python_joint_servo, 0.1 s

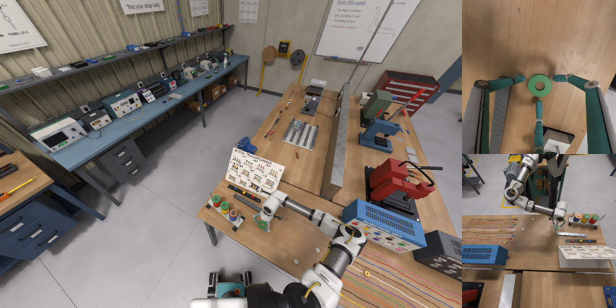R joints 65 58 -86 105 -108 77 98, 433 -235 21, 0 0 -100, -65 76 0, 70, tips 0 -41 199, 36 21 200, -36 21 200. Torso joints 491. Base. Camera 56 -11 1137, 68 -1 -73, -2 -100 0
arm.servo_j([1.134, 1.016, -1.503, 1.836, -1.881, 1.339, 1.716])
arm.gripper.move(0.070)
arm.move_thumb(0.000, -0.041, 0.199)
arm.move_index(0.036, 0.021, 0.200)
arm.move_middle(-0.036, 0.021, 0.200)
torso.move(0.491)
base.move(0.000, 0.000, 0.000)

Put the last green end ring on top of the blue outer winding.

arm.servo_j([1.118, 1.011, -1.507, 1.826, -1.895, 1.322, 1.716])
arm.move_thumb(0.000, -0.042, 0.199)
